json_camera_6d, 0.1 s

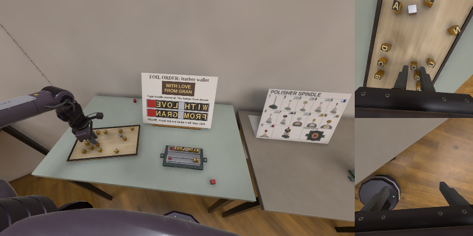R 661 404 404, 0 65 76, 83 43 -37, 110. L -430 113 684, 0 66 75, 36 70 -61, 24. Base. Head 11 49. Camera 656, 0 -66 -75
{"right": {"position": [0.661, 0.404, 0.404], "rotation": [0.562, -0.625, 0.542, 0.827, 0.425, -0.367], "gripper": 0.110}, "left": {"position": [-0.430, 0.113, 0.684], "rotation": [0.933, -0.272, 0.236, 0.360, 0.702, -0.614], "gripper": 0.024}, "base": [0.000, 0.000, 0.000], "head": [0.199, 0.850]}

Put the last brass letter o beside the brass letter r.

{"right": {"position": [0.661, 0.404, 0.404], "rotation": [0.562, -0.625, 0.542, 0.827, 0.425, -0.367], "gripper": 0.110}, "left": {"position": [-0.430, 0.124, 0.697], "rotation": [0.933, -0.272, 0.237, 0.361, 0.702, -0.614], "gripper": 0.024}, "base": [0.000, 0.000, 0.000], "head": [0.196, 0.850]}
